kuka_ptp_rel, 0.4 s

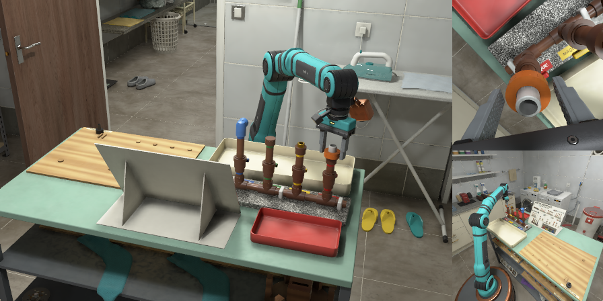R joints -60 18 65 0 97 -125, 440 664 1082, 0 0 -100, 9 -100 0, 61. Base. Camera 1664 1472 1811, -61 -65 -46, -73 68 2

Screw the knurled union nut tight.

PTP_REL {A1 0.02, A2 -0.16, A3 0.23, A4 0.08, A5 -0.30, A6 -26.73}
